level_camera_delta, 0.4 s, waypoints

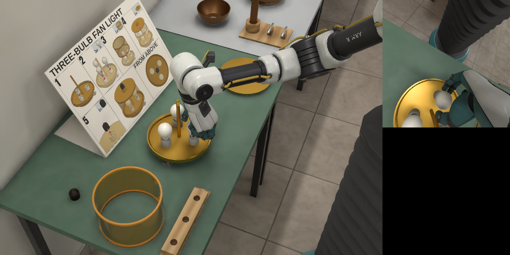R -2 1014 909, -37 88 29, 76 47 -46, 44, tips 15 17 125, 24 75 125, 6 76 125, -10 40 64, -21 38 57. Base. Camera 1115, -1 75 66, 100 1 0

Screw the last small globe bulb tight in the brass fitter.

R501500503500410500499t500500500i500500500m500500500r500500501l500501503 B500500500
